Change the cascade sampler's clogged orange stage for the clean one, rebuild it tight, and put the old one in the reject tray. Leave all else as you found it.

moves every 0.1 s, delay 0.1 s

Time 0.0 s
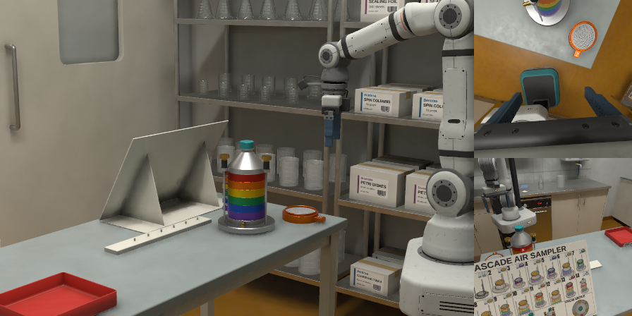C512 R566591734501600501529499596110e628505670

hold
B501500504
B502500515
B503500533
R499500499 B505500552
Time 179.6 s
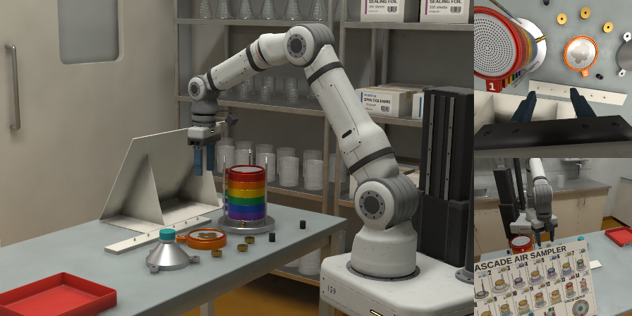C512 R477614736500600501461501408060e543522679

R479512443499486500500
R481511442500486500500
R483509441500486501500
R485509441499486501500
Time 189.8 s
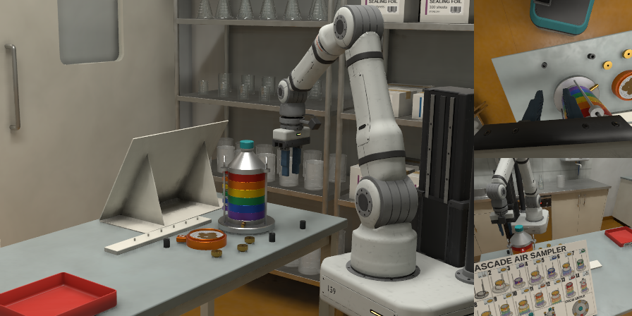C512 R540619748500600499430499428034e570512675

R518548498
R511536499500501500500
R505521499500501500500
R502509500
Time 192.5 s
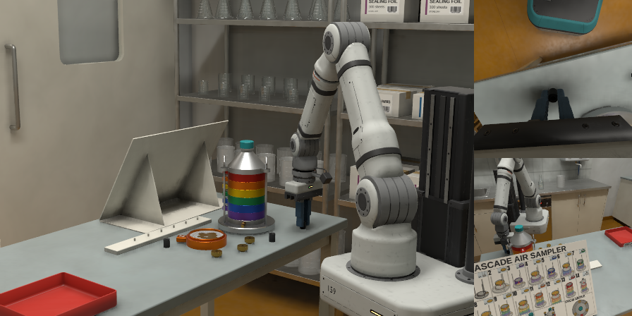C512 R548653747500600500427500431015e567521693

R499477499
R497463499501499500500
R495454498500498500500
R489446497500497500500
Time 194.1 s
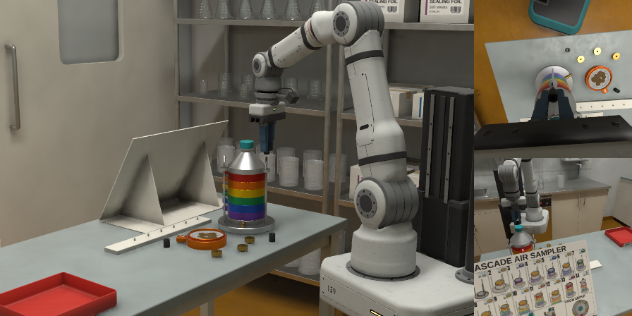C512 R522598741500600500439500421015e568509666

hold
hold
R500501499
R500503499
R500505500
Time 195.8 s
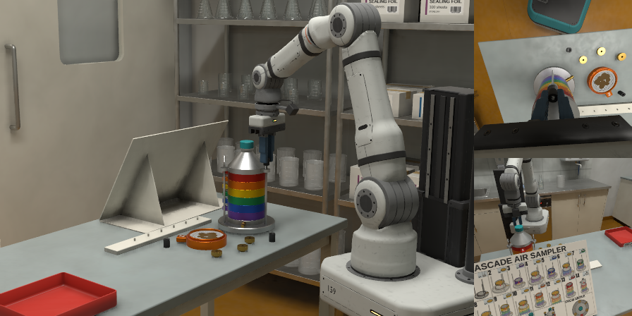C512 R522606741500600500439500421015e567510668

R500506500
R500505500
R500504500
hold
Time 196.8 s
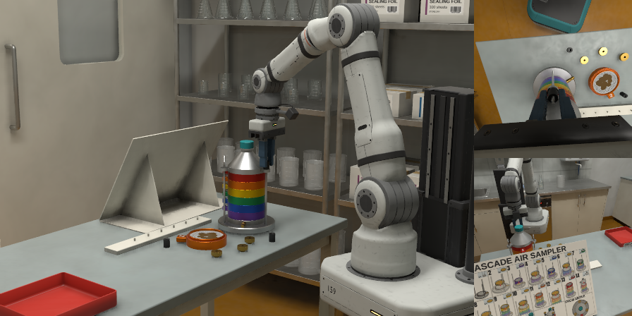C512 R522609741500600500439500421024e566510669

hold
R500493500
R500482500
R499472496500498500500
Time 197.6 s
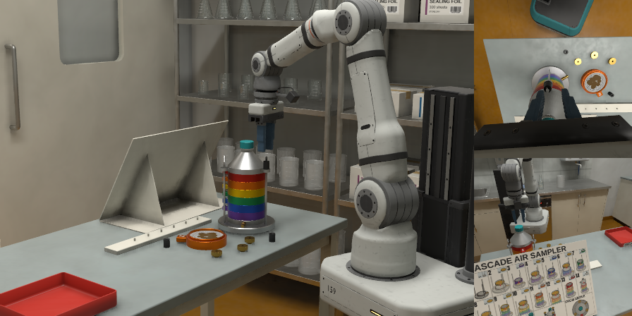C512 R520597736500600500448500415030e570508663

R497542459500452500500
R504553470500451500500
R509559483500453500500
R512560493500456500500
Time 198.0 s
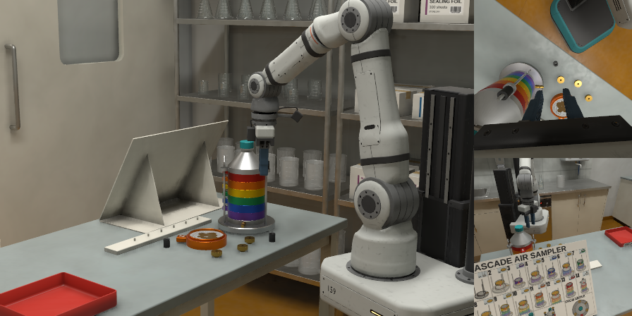C512 R519612720500600501511501401034e571507657

R513558499500460500500
R511549500500469500500
R507537501500482500500
R504522501500492500500
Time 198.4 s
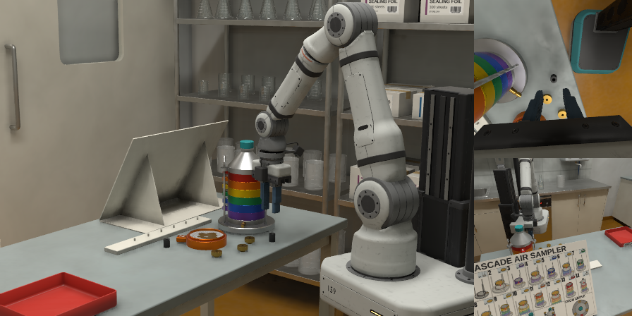C512 R524636718500600500563500423034e564510667

R501509500
R500501500
hold
hold
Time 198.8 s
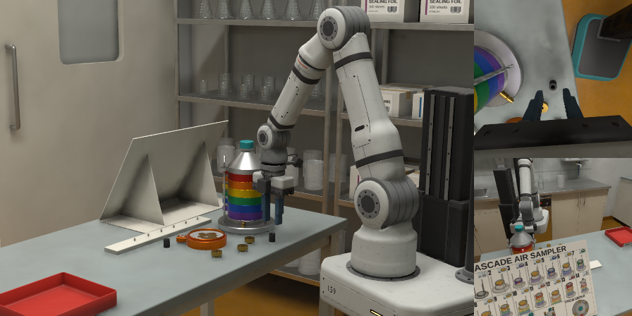C512 R525642718500600500569500427034e561512671

R500511500500500500496
R500523500
R500528500
R500524500
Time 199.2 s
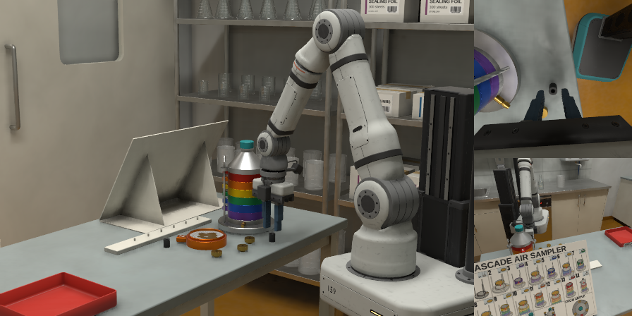C512 R525648718500600500569500427030e559513674

R501514499
hold
hold
R500499500500500500481
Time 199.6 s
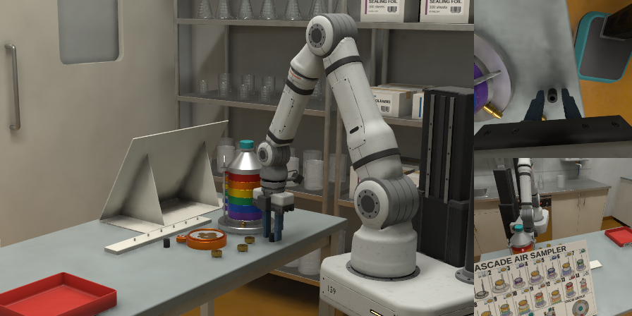C512 R525653718500600500569500427030e556516678

hold
hold
hold
hold
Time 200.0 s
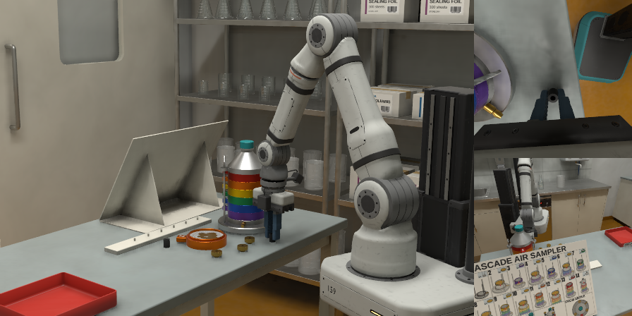C512 R525653718500600500569500427017e556516678

hold
R500500500500500500493
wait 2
R500490500
R499479500
R499467501500499500500
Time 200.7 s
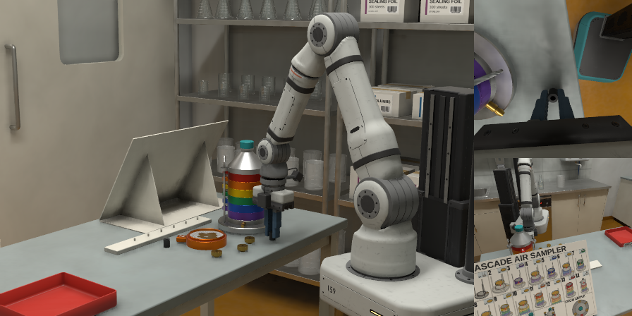C512 R525651718500600500569500427016e557515677

R499459502500497500500
R499450504500494500500
R499444506500492500500
R498442507500490500500
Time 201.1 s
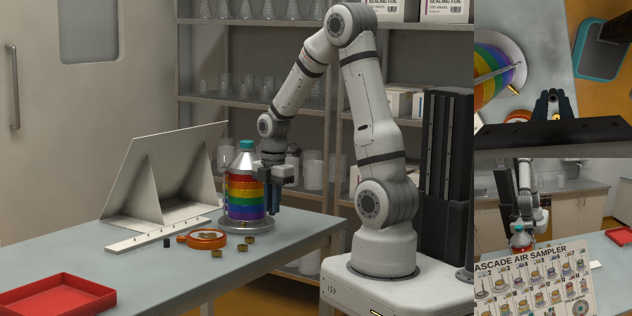C512 R525632719500600500573500432016e565510667

R498441507500489500500
R497441508499489500500
R497442511499489500500
R495445517500488500500
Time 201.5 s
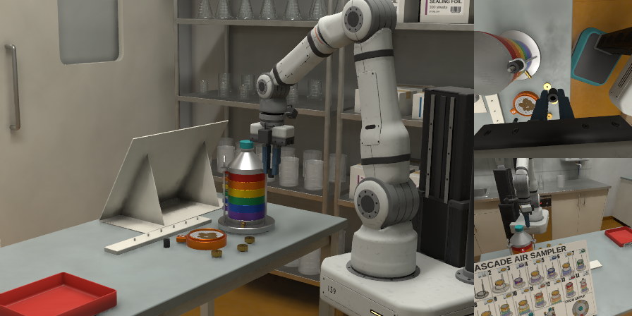C512 R524607723500600500583500444016e573506656

R493448523500487499500
R490456533500487499500
R487466543500487500500
R485481551500487500500
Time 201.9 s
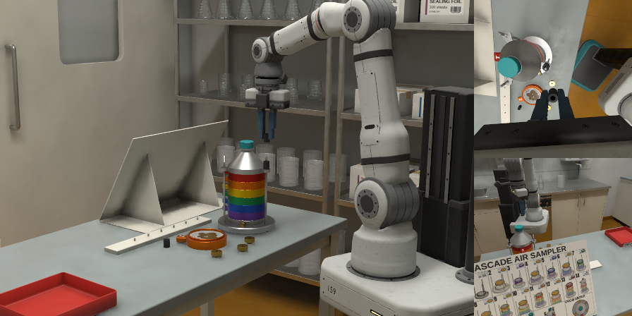C512 R521586734500600500592500460016e573507657

R484495556500488500500
R483509557500489500500
R484517555501489500500
R487526544501490500500
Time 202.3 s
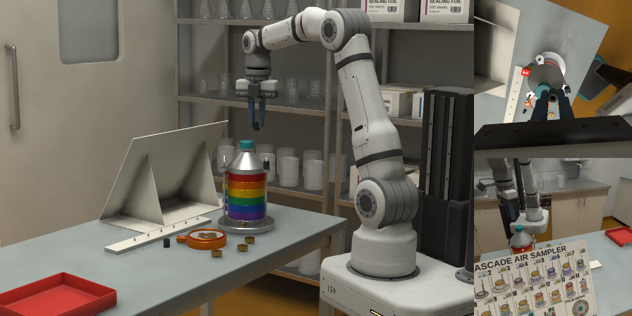C512 R514584757500600499597500477016e563513675

R490531532501492500500
R494530518
R498524507
R500514501
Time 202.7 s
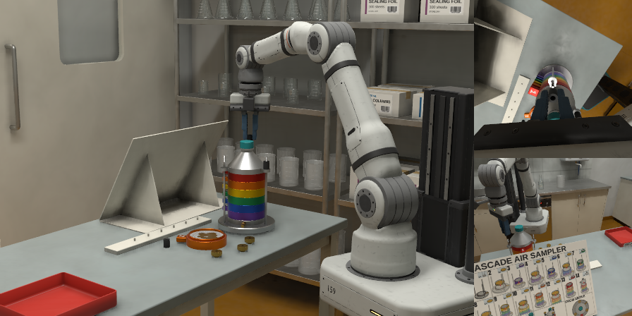C512 R510596768501600500599499486016e557521688

hold
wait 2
R500500500
R500501500
R500503500
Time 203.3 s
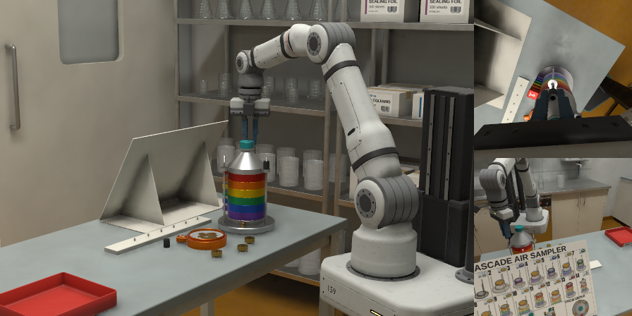C512 R511598768500600500599500486016e556521689

R500505500
R500506500
R500506500
R500505500
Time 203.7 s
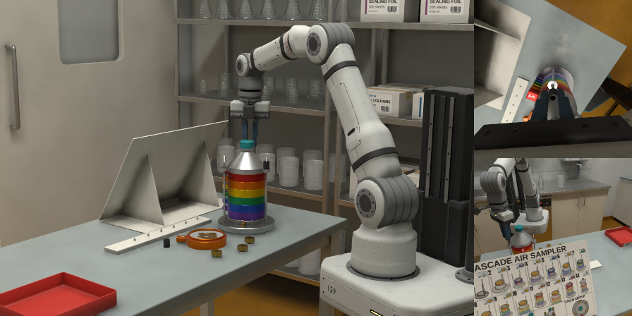C512 R511601768500600500599500486016e556522689

R500505500
R500505500
R500505500
R500505500
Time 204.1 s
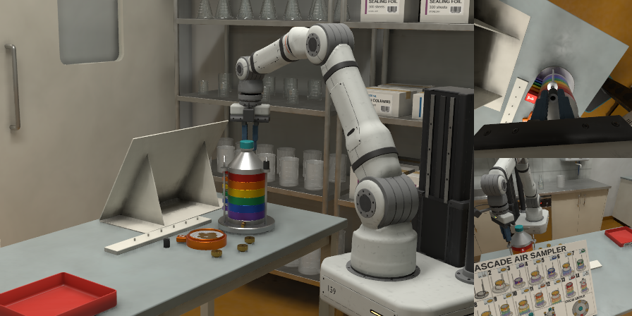C512 R511603768500600500599500486016e556522690

R500506500
R500506500
R500506500
R500505499
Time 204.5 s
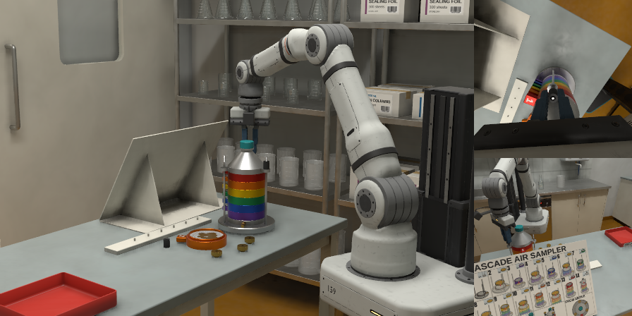C512 R511605768500600500599500486016e556522690

R500505500
R500505500
R500506500
R500505500
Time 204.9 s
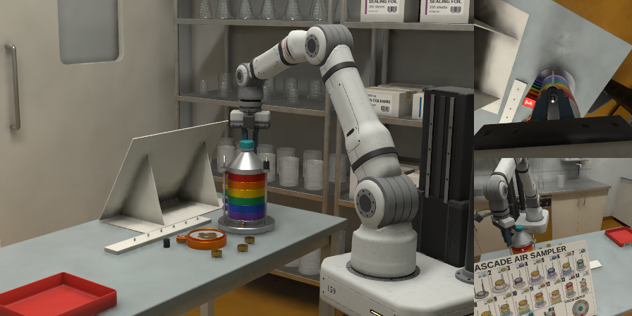C512 R511608768500600500599500486016e555523691

hold
hold
R500501500500500500514
hold
hold
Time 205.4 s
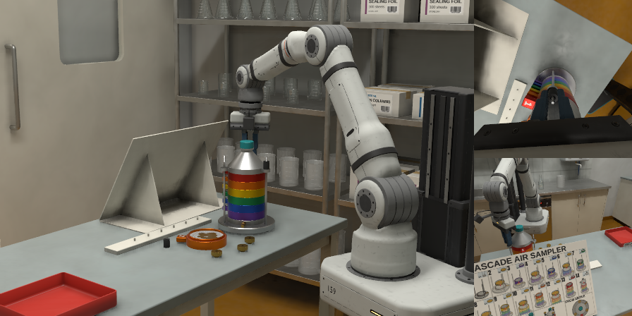C512 R511609768500600500599500486018e555523691

hold
R500498500
R500488500
R499476499500499500500
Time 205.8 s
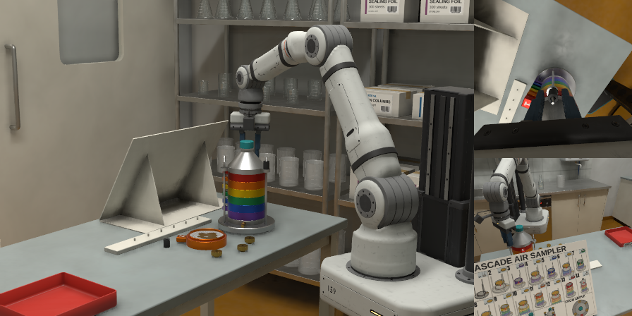C512 R511609768500600500599500486030e555523691

R493465496500496500500
R485463492500492500504
R469475482500483500500
R456491473500474500500
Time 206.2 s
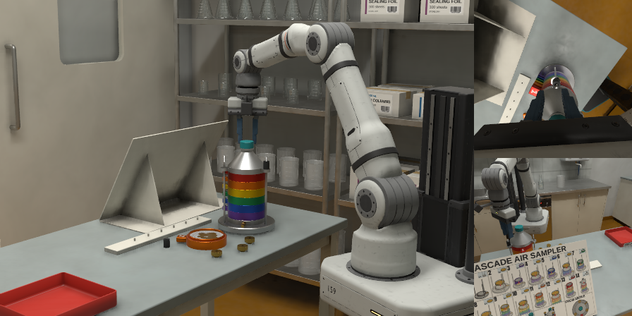C512 R508596767500600500600500491030e555521688

R450505465500469500500
R452514461500467500500
R458522459500467500500
R462529458500468501500
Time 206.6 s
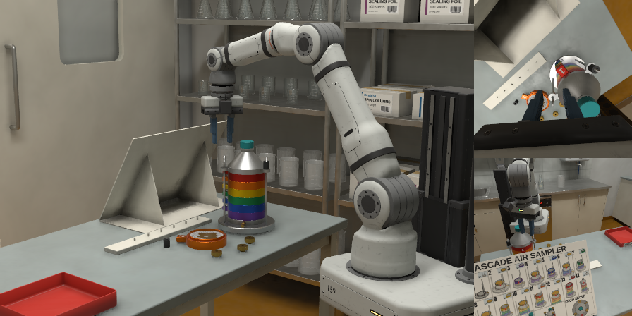C512 R488596753501600500594499534034e548521683

R467535458499469501500
R471537458499470500500
R474539458500470500500
R474540458500470501500
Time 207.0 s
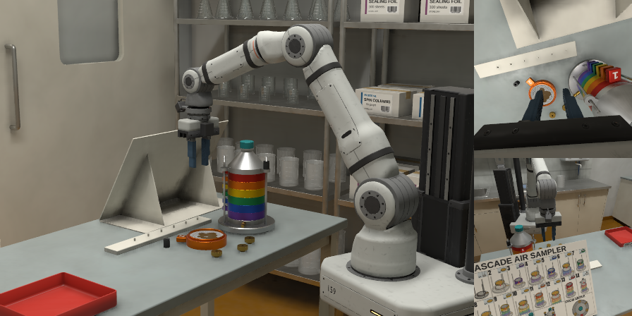C512 R474610735501600500569500572034e541522678

R475541458500471501500
R475541459500471500500
R475539460500472500500
R477537463500474501500
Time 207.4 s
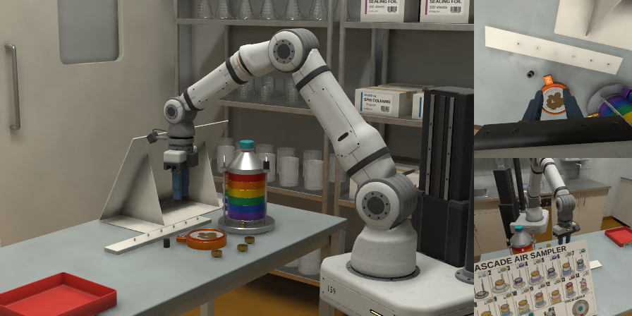C512 R463628717501600500531500595034e532525674

R484532474500482501500
R492523486500490500500
R497512495
R499504499
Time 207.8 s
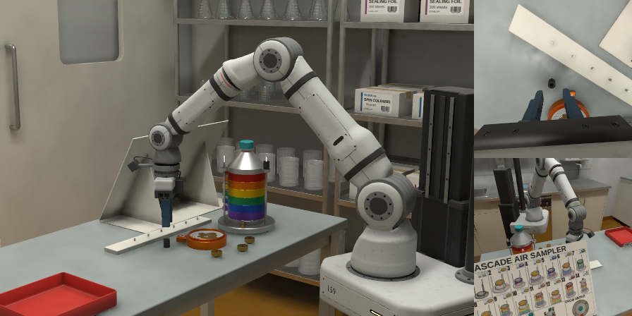C512 R456641706500600501504499600034e524530671

hold
hold
hold
R500511500500500500496
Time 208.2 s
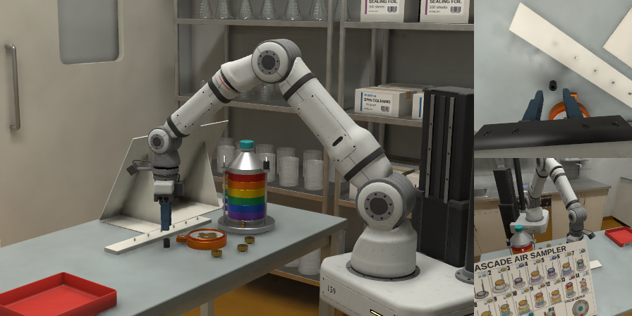C512 R455642706500600500503500600034e524531671

R500523500
R500528501
R500523501
R501514500
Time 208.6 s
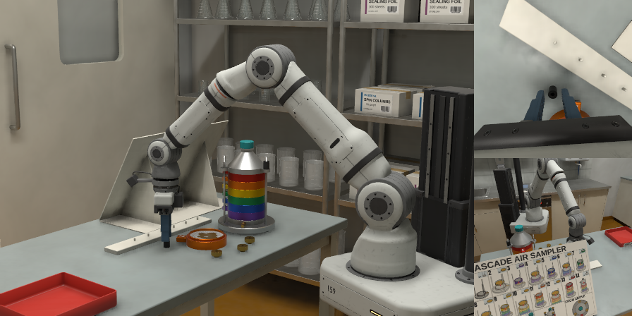C512 R455651706501600500503500600030e521534673

hold
hold
R500499500500500501481
hold
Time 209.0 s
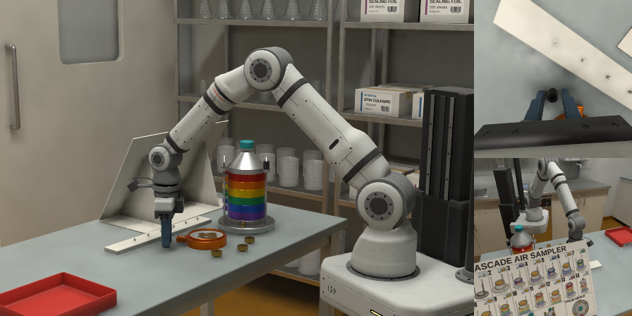C512 R455654706500600500503500600030e519535673

hold
hold
hold
hold
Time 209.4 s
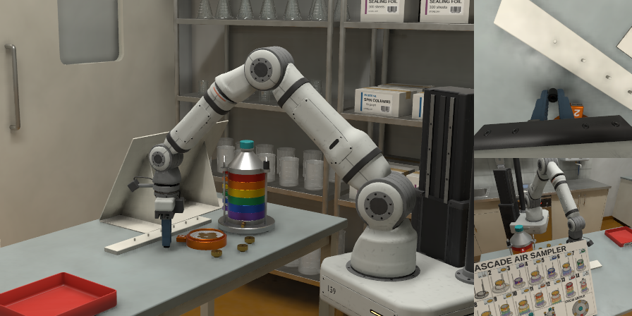C512 R455654706500600500503500600015e520535673

hold
R500500500500500500494
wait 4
R500489500
R501477501
R505464505500498500500
R511458512500496500500
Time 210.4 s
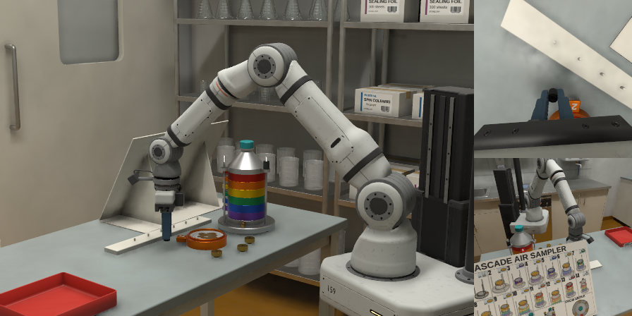C512 R456647706499600500503500600015e522533673

R520456522500493500500
R529456530500491499500
R532457534500490499500
R532457534500490500500
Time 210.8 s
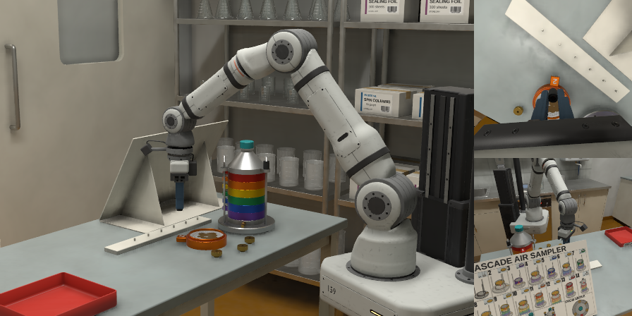C512 R465629716500600500492500600015e532525673

R532458534500490500500
R533457534500490499500
R533457534500490499500
R532458534500490500500
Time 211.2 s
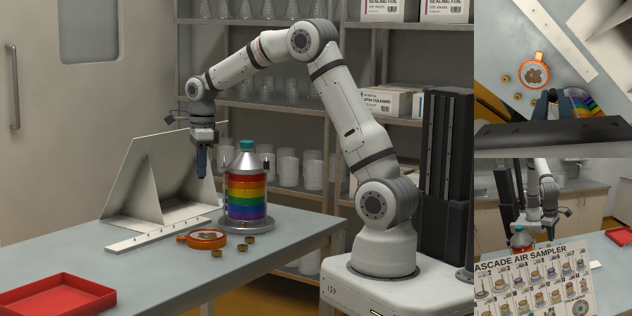C512 R479610731500600500477500597015e544519674

R530462532500490500500
R526469529501491500500
R518488520501494499500
R510506510500497499500
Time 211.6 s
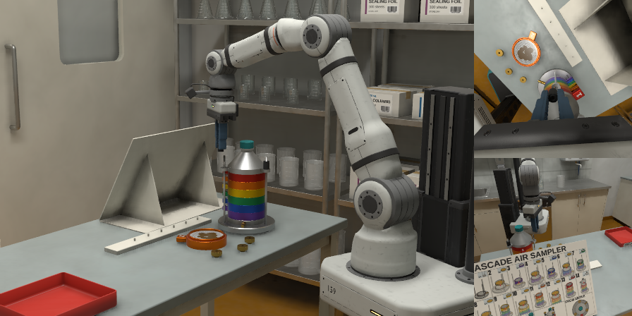C512 R491596743499600500464500593015e552516676

R503510504
hold
R500500500
hold
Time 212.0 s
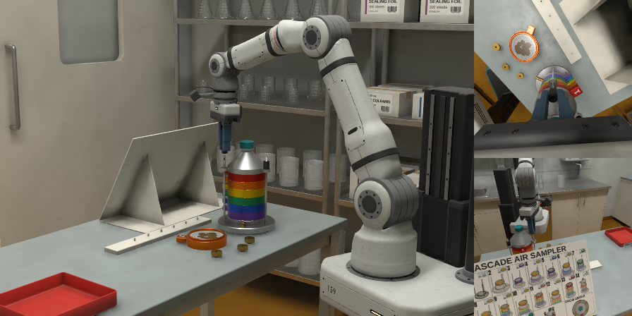C512 R493598745500600500463500593015e552517677

hold
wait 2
R500501499
R500503499
R500505500
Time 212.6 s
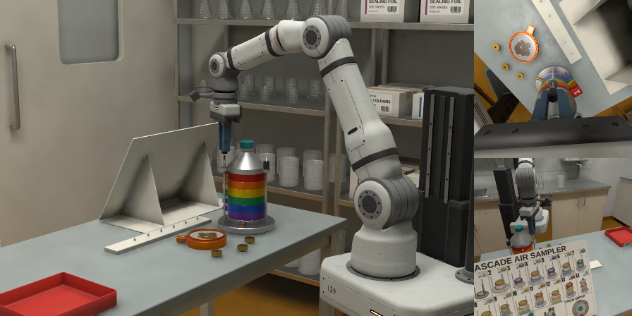C512 R493599745500600500463500593015e552517677

R500506500
R500505500
R500505500
R500506500
